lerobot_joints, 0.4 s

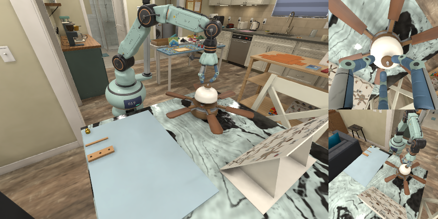R joints -32 29 69 -4 75 -67, 491 302 238, 1 1 -100, -17 98 1, 44, tips 0 -30 147, 26 15 147, -26 15 147. Torso joints 282. Base. Camera 1037 -311 574, -70 43 -57, 53 85 0
{"j1.pos": -31.9, "j2.pos": 29.3, "j3.pos": 68.7, "j4.pos": -3.7, "j5.pos": 74.9, "j6.pos": -67.4, "grip.pos": 31, "thumb_x.pos": 0.0, "thumb_y.pos": -30.2, "thumb_z.pos": 146.6, "index_x.pos": 25.8, "index_y.pos": 15.2, "index_z.pos": 146.8, "middle_x.pos": -26.0, "middle_y.pos": 15.2, "middle_z.pos": 146.6, "t1.pos": 281.6, "forward.pos": 0.0, "left.pos": 0.0, "turn_left.pos": 0.0}

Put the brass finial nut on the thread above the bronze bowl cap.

{"j1.pos": -23.3, "j2.pos": 17.3, "j3.pos": 87.9, "j4.pos": -2.8, "j5.pos": 67.3, "j6.pos": -62.3, "grip.pos": 31, "thumb_x.pos": 0.0, "thumb_y.pos": -29.5, "thumb_z.pos": 146.6, "index_x.pos": 25.4, "index_y.pos": 15.0, "index_z.pos": 146.5, "middle_x.pos": -26.3, "middle_y.pos": 15.5, "middle_z.pos": 146.6, "t1.pos": 281.5, "forward.pos": -0.1, "left.pos": -0.2, "turn_left.pos": 0.0}
